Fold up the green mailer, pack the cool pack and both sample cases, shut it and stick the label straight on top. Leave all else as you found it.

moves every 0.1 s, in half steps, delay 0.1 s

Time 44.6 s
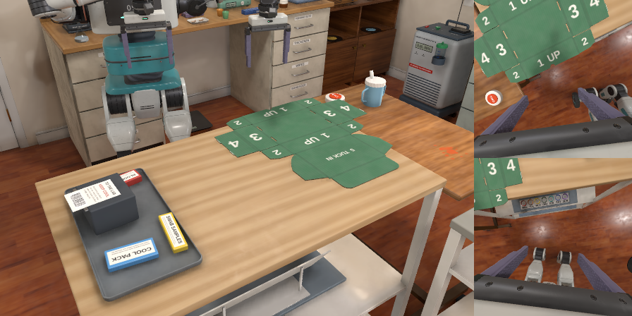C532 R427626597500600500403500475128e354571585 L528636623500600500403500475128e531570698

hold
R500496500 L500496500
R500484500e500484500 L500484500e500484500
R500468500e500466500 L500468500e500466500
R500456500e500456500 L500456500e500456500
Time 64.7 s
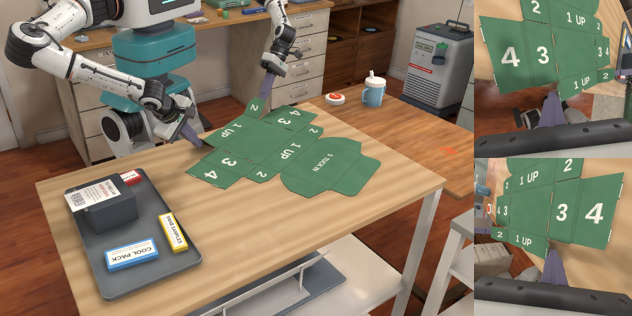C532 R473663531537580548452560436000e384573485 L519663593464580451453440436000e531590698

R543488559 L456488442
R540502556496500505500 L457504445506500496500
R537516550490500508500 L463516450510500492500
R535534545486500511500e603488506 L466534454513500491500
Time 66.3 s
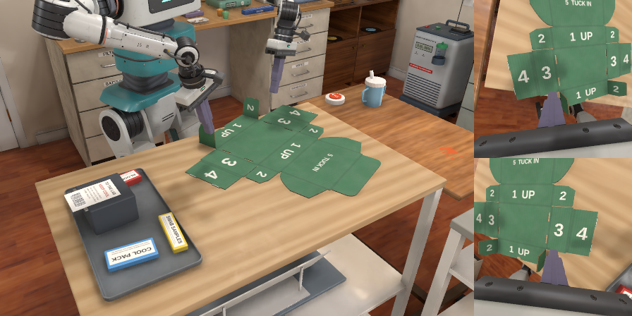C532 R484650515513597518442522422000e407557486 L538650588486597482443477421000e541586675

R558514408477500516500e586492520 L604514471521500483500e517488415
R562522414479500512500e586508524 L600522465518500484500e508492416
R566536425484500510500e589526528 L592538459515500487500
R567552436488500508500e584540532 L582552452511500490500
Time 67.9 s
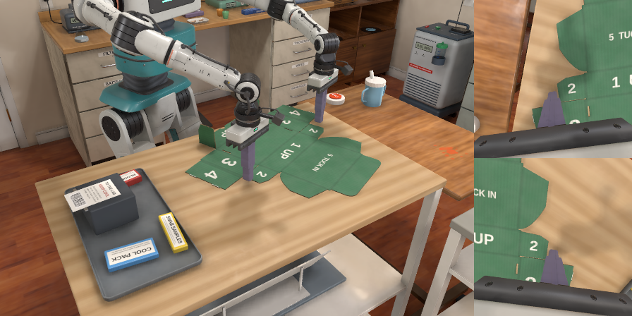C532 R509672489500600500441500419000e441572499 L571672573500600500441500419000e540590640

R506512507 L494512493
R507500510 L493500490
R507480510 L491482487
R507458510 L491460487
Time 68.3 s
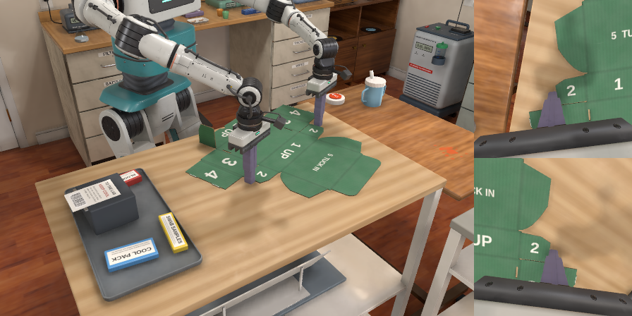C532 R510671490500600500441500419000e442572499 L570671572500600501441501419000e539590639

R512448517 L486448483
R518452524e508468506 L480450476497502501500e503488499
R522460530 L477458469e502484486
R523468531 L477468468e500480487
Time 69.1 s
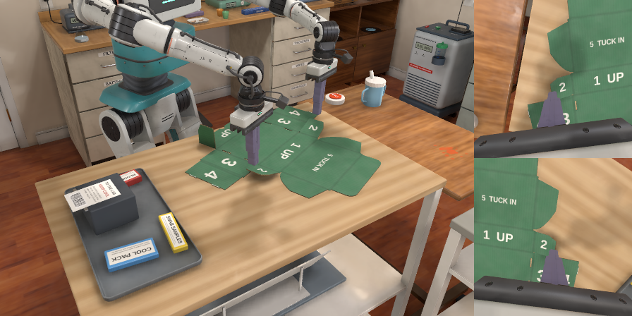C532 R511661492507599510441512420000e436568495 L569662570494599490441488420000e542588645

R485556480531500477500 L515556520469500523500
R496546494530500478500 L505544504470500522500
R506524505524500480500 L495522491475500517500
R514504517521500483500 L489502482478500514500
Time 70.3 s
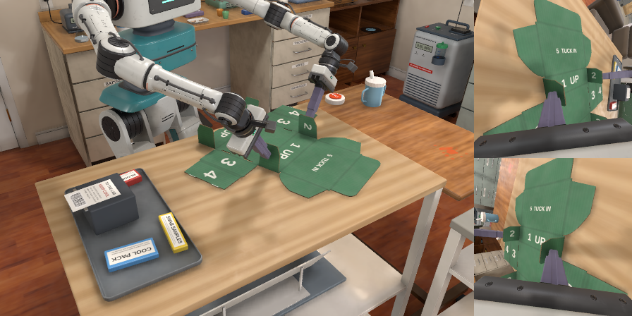C532 R525662511534582547452558434000e432583494 L555663551466581453452442434000e538599648

R532534546487500509500 L466534454514500489500
R527546537487500509500e549502532 L472546461514500489500
R517534521490500507500 L483532479
R503504503 L497504497
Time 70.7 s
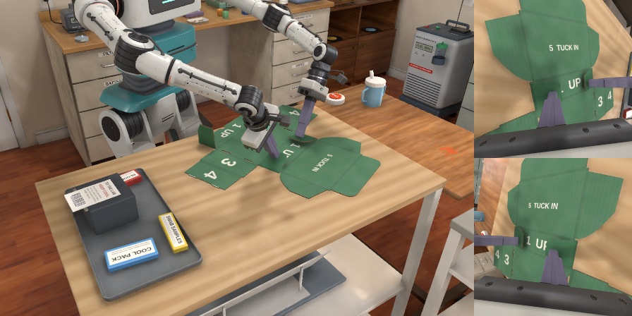C532 R530669517529587541449550430000e441583500 L550669545471587459449450430000e536599638

R486458483497500501500 L512466517503500499500
R474418466496500505500 L523428531506500496500
R464396468490500507500e460422468 L520408538508500493500
R454402485487496505540e456418471 L510412540511504490500e515474520
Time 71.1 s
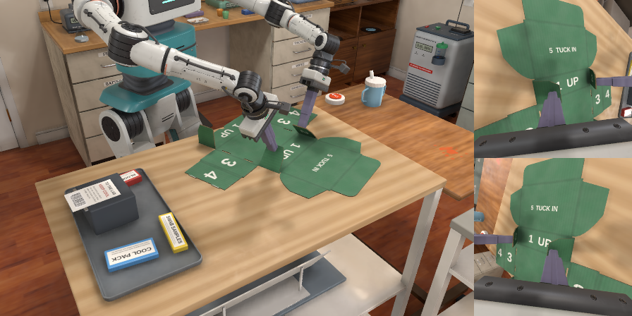C532 R525654512527589536448545428000e435572495 L553656550474589463447454428000e540593644

R446432517483482494540e443434471 L496434538511516485500e517456521
R438466549479466484540e434456472 L481458531506532483500
R436484567476458476540e428464475 L476478524501542483500
R436490576477456474540 L472494518497546483500
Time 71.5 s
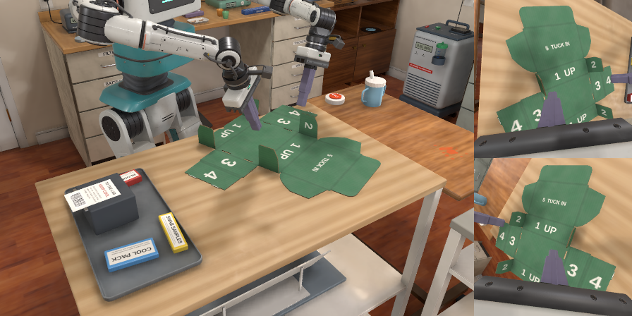C532 R512643520531591527469536412015e421560488 L550645557479594472428466440000e542585648

R435492580477454474540 L472502513496548485500
R436492581478454472520 L472504513495548487500
R439494580479454473500 L472504513496548485500
R442496579477456474500e469494495 L472502513496548485500
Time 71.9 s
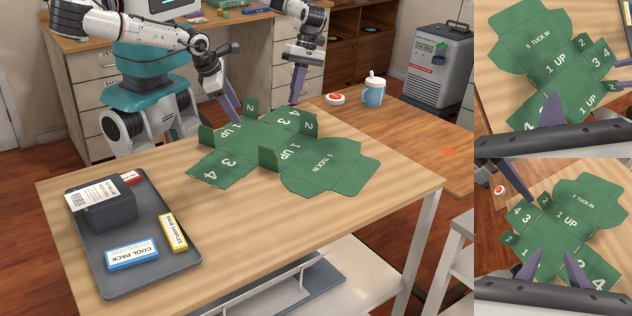C532 R498642538542588523509522403056e409557486 L544646560481595476408474472000e543586650

R452506579477456474500e490500498 L471502511496548485500
R467518582477454474500e513520500 L473504512494548484500
R487534582474454475500 L473508512493548486500
R504546583472456474500 L470514513495548487500
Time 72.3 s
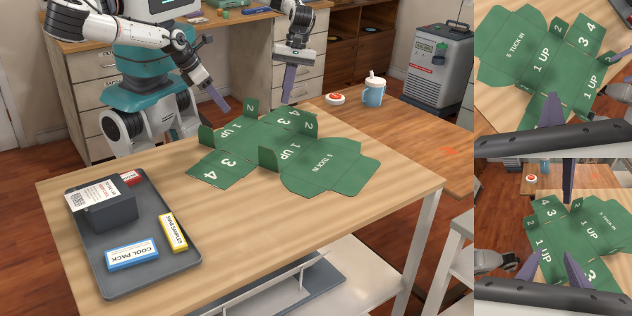C532 R490646556551583523544498410056e412561486 L537647563484596479402485509000e543586652

R518556585472456474500 L468524512498548486500e500500504
R529562586472456474500 L465534508498548486500
R531566585472456474500 L463550505497548488500
R529564580471458476500e579568549 L462564507496546489500
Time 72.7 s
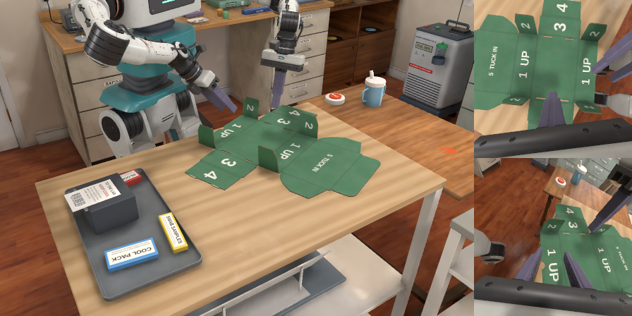C532 R495659575559577525568470433056e431579493 L530654565487597482411496546000e542588652

R519544555480472482500e554544540 L472548504497532492500
R510520527491486491500 L486524502499516497500
R503508508
L500502500500500500500
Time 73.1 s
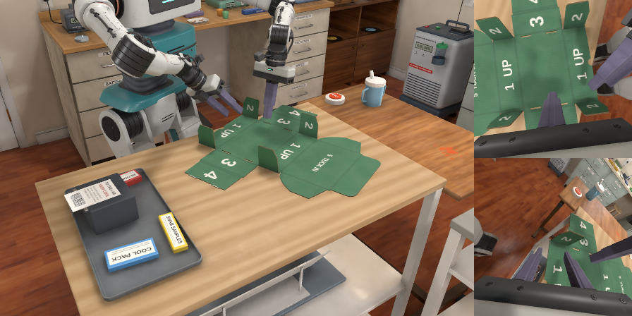C532 R498665583562575526573458446056e439585499 L526661565487598483419500559000e541591652

R501500498500500500500 L500500500
hold
hold
hold
R508516493 L498530499
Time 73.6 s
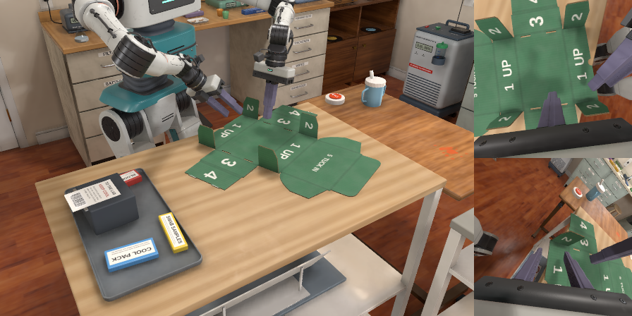C532 R498665583562574526573458446056e439584499 L526661565487598483419500559000e541591652

R516530485 L496560498
R519536482501500498500 L496558498
R518532484 L500536500501500498500
R516516485 L500518500
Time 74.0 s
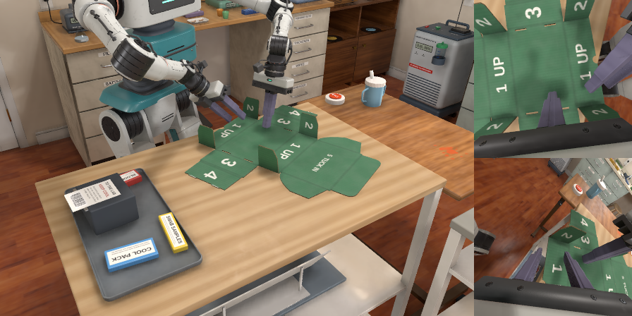C532 R501672580562574526573458446056e437588499 L525671565487598483419500559000e540596651

R515498487
R510482492
R507470494
R510460493501500503500
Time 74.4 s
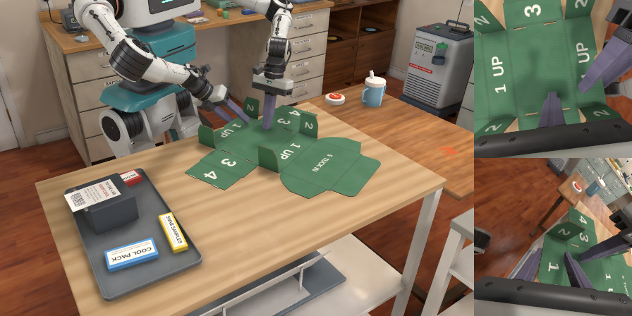C532 R503669578562574526573458446057e438585498 L525671565488598483419500559000e540596650

R515456491503500503487e510444493
R518458489503500503500
R519464487505500504475
R523472484506500507500
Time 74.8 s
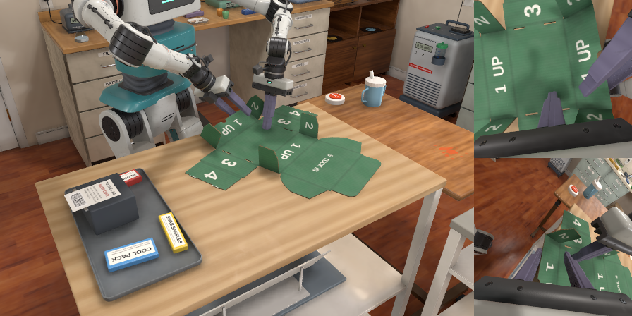C532 R505662577559576528575462446040e439573497 L526671565489598483419501559000e540596650

R529482480508502510487
R527498479513502519500
R527510479516500523500
R523506484511502514500e514470513
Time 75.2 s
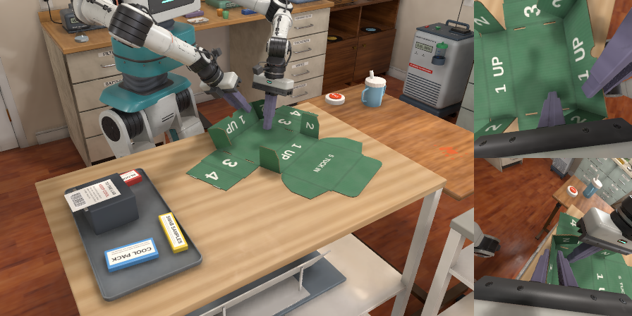C532 R510660574548580536579478443020e443560500 L526671565489598483419501559000e540596650

Re491518491
Re475544478
Re473552477
Re470556479
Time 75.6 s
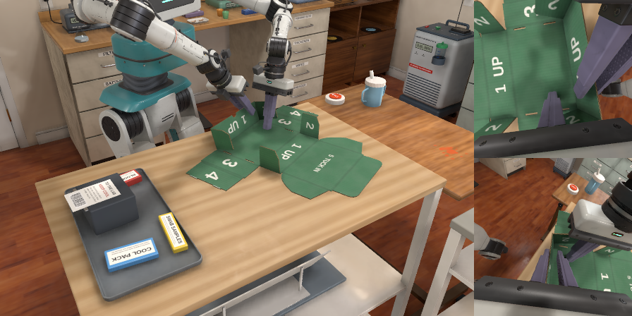C532 R511660573547580537579481442020e439567497 L526671565489598483419501559000e540596650

Re468564483
Re466568487
R504502495502500501494e468566492
R509514491510500516500e483548499
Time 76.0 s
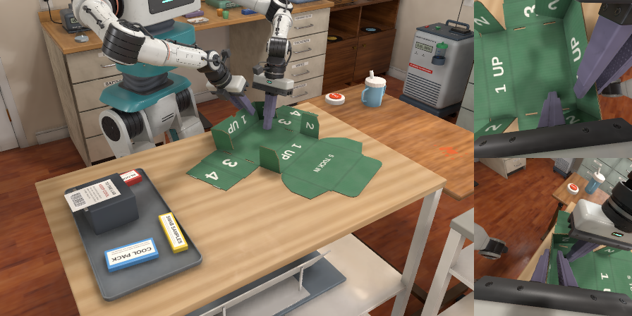C532 R511660573546580537579481442020e433581495 L526671564489598483419501559000e540596650

R512526488520500529480e505530509
R511518494518500524500
R505506498
hold
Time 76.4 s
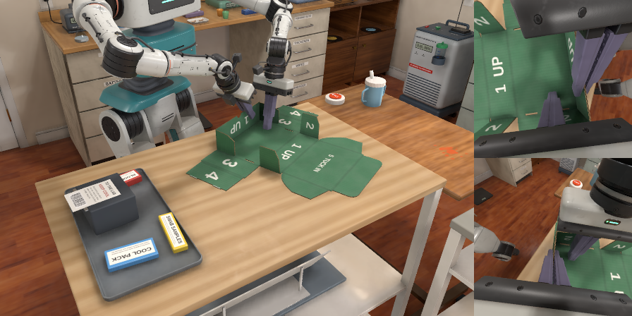C532 R513663571534582546581499442003e434584496 L526671564489598483419501559000e540596650

R498506504
hold
L496510505501500503540
L496476505501500503540
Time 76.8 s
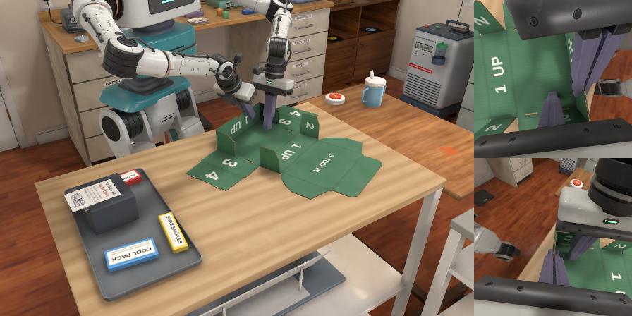C532 R513663571534582546581499441003e434584496 L526671565489598483419501559000e540596650

R498510504 L497434505501500503540
L513406500503500499540e515450496
L527408499509500495540
L555426495513500491540
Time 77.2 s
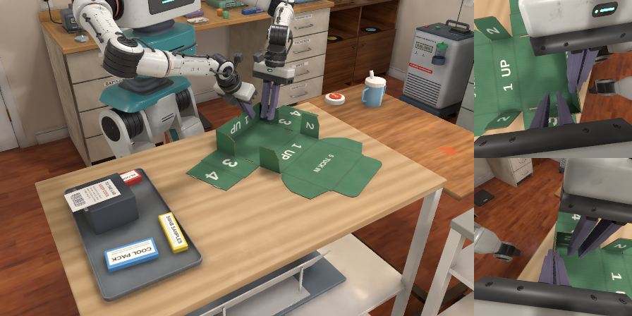C532 R513663572534582546581499441003e434584496 L527656565489598485419501559038e542587649

L579448490518500489532
L589468479516500490500
L591486465510500492500
L591502456508500493500
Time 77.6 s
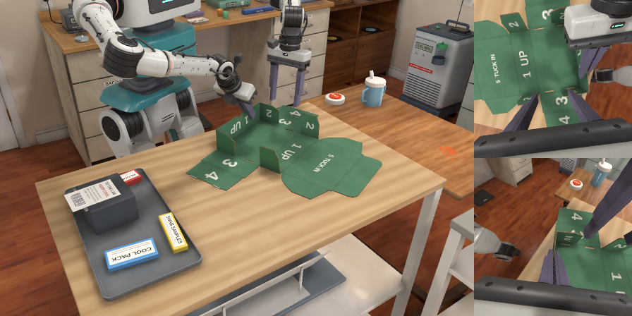C532 R513663572534582546581499441003e434584496 L544646562496600496419500559078e541580637

L583516453507500494500
L557546467
L529576485500500496500
L512568497
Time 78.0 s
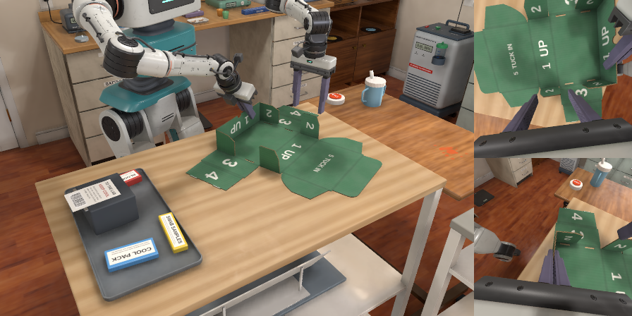C532 R513663572534582546581499441003e434584496 L559655554499600501419499559078e536582624

L503536499
L501514498
hold
hold
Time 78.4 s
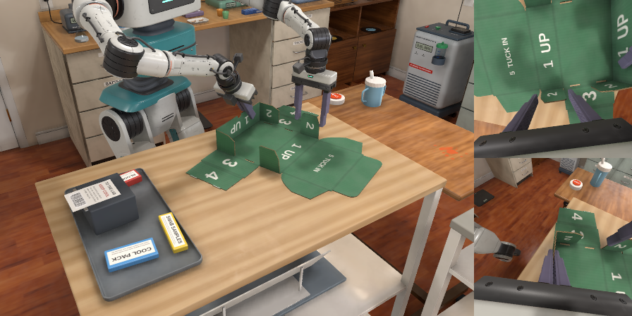C532 R513663572534582546581499441003e434584496 L560659554500600500419500559078e535584624

hold
L500522500
L500540500e495512496
L490530507
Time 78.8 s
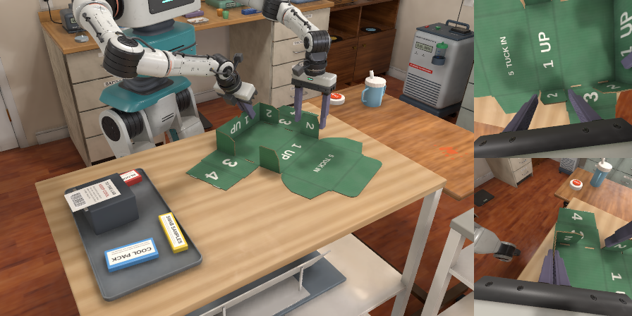C532 R513663572534582546581499441003e434584496 L559664554500600500419500559078e534586624

L483506514
L482490516
L480482515
L477478516
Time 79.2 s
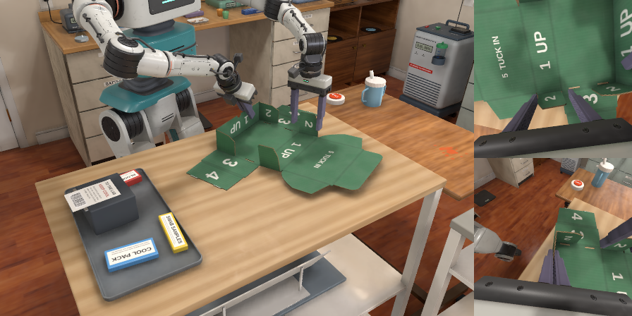C532 R512663572533582547582500442003e434584496 L557662556502600499419502559079e537586629

L472476518
R504510495 L468476523
L461480526
L457486531
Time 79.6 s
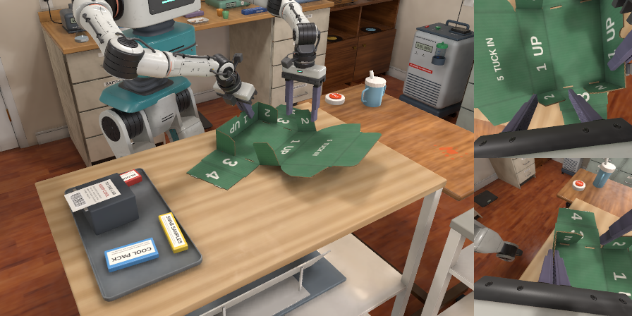C532 R512663573533582548582500443003e434585496 L550655560503600498419503559080e540583635

L455492535
L455502535
L456510533e505502522
L459516532e503506521
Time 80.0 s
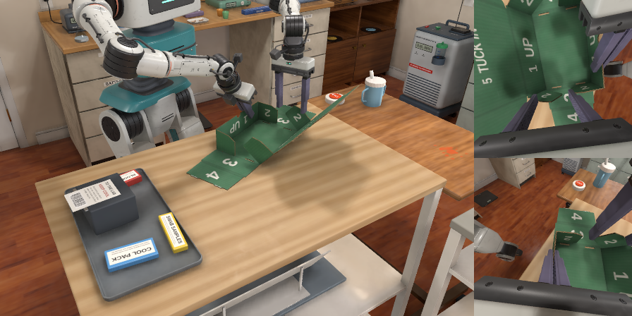C532 R512663573533582547582500443003e434585496 L542653566503600498419504559079e542583642

L460524530e501510516
L463530527
L468536521
L477532507
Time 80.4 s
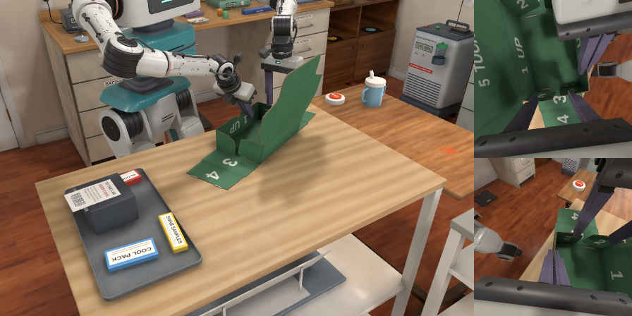C532 R512663573533582547582500443003e434584496 L536655570503600498419504559077e542584646

R507510494500504500521 L485528493
L482528487
L482528487
L486528491
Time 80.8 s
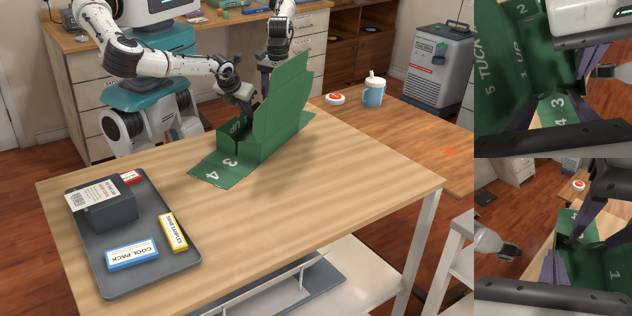C532 R512663572533582547582500442023e434585496 L533655567502600499419502559078e542584642

R499498497
R484464477500502500500
R471432454499504502476
R460432433500514509500
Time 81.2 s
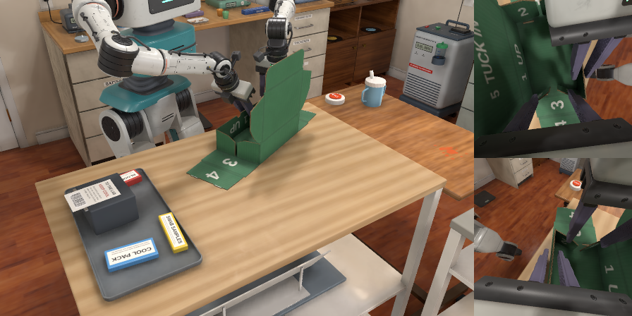C532 R509656567534582546580500440024e428580492 L533655567502600499419502559078e541584641

R453446417501524518500e432448466
R450454409501532522500
R449460406501536527500
R448462403501536527500 L498524504
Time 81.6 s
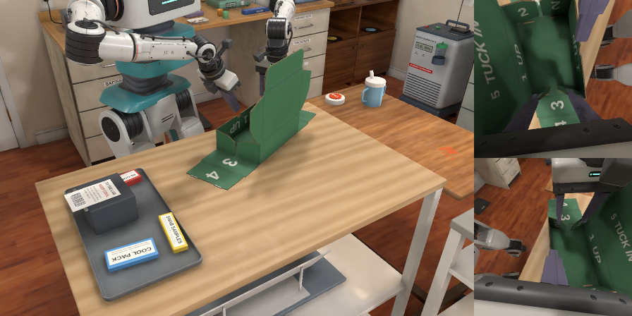C532 R496643545530588537561512421000e412571486 L533655566502600499419502559078e542585641

R448464403499536526500
R449474400498542528500e445468495
R456484400498548528500e457474498
R465498404495550526500e471480500
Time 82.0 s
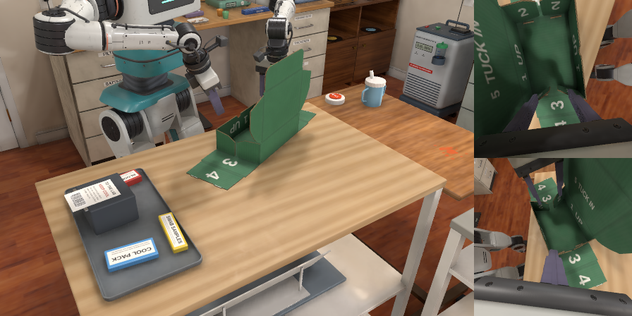C532 R485638523524593527528520406000e399564484 L533655566501600499419502559078e541584641

R471512410493552525500
R479522417492552523500
R483528422490552522500
R482530424490552522500
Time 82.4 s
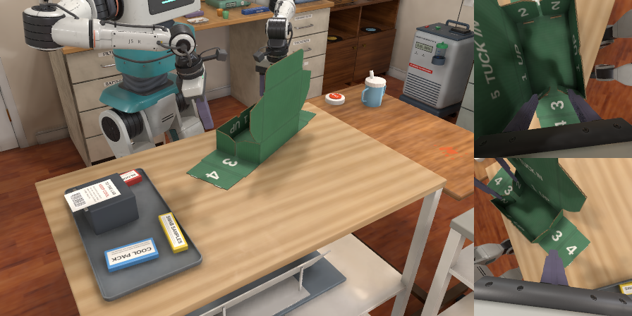C532 R480643505515598512485515402000e397563484 L533655566502600499419502559078e542585641

R484530424488552521500
R483534426488552521500e522494501
R483542431491550520500
R489568447493538515500
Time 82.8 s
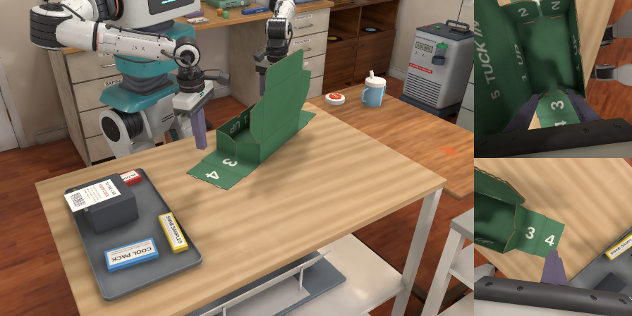C532 R476649491504600502451504413000e401563484 L533655566501600499419502559078e542585641

R493590468494524508500
R498570486496512505500
R500534496
R503512499
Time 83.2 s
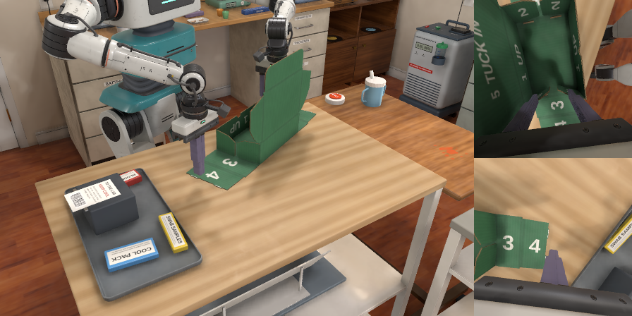C532 R475663486499600499441499419000e406569485 L533655566501600499419502559078e542585641

hold
hold
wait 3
R503502497
hold
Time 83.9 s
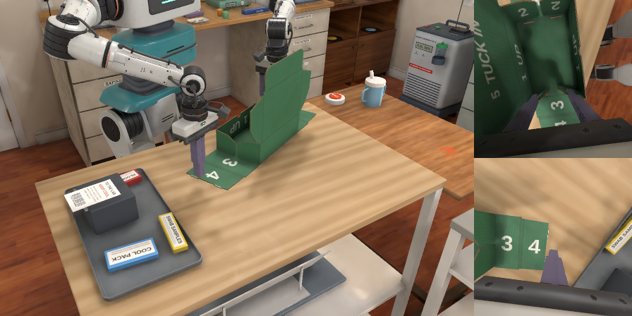C532 R475664486500600499441499419000e406569485 L533655566501600499419502559078e542585641

hold
hold
R508528502503496499500
R514550504503494499500e522518504
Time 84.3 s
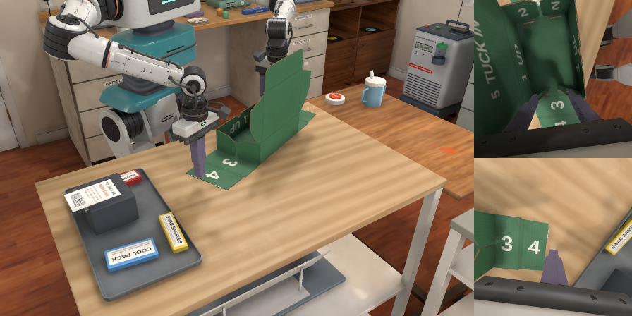C532 R476666486500600500442500418000e407570485 L533655566501600499419502559078e542585641

R509546504
R505528503
R506516507 L498524504
R510500511
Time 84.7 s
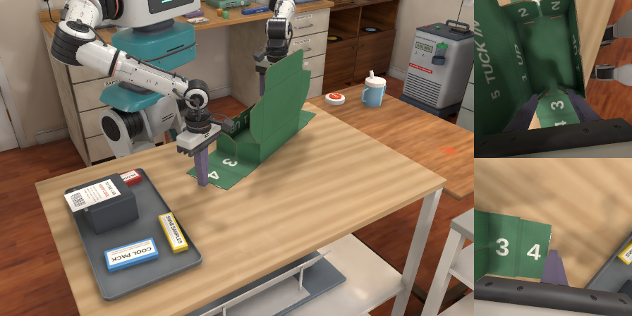C532 R477673487500600500443500418000e410572486 L533655566501600499419502559078e541584641

R513478515
R510456511
R516448518507498494500
R520450524510498492500
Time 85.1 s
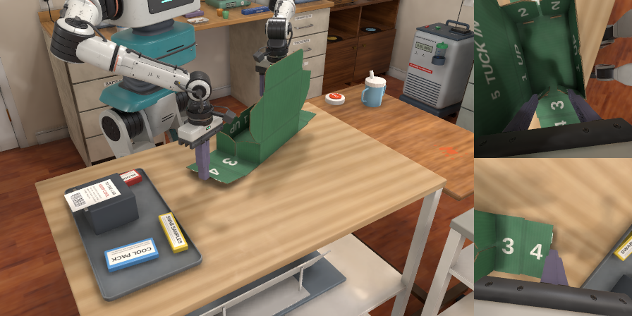C532 R479665489501600501443501418000e409570485 L533655566502600499419502559078e541584641

R526452534513500491500
R527460537513500491500
R513488515513500491500e484498497
R495514487516500490500e473508496
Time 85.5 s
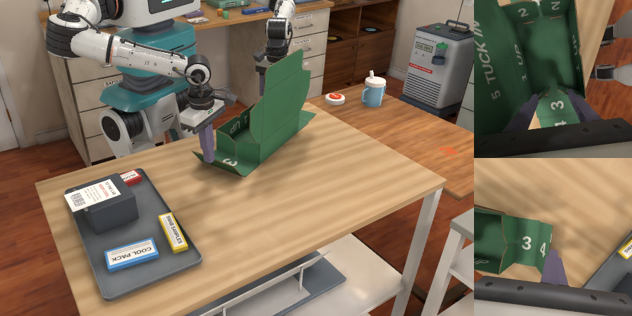C532 R482658494508599511444513418000e406568485 L533655566501600499419502559078e541584641

R486526474516500490500
R486528474514500489500
R490534480514500489500
R491540485515500491500
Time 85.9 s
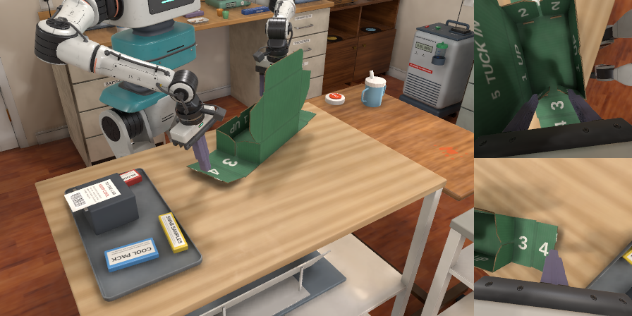C532 R479664489515597521446525420000e399572484 L533655566501600499419502559078e542585641

R492542488515500491500
R496540489516500490500
R505522504517500486500
R515500520520500485500
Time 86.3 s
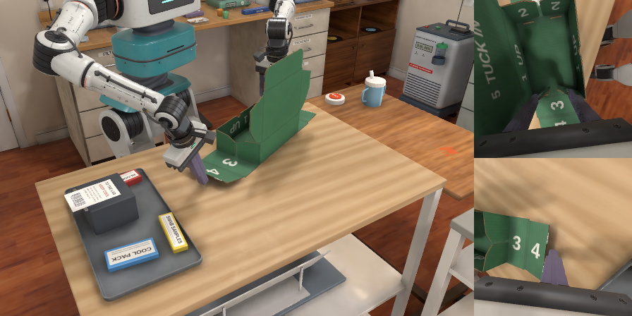C532 R478671488523592533448540424000e397579485 L533655566501600499419502559078e542585641

R518480524523500484500
R518470524525500483500
R524480533528500482500
R526496534528500482500
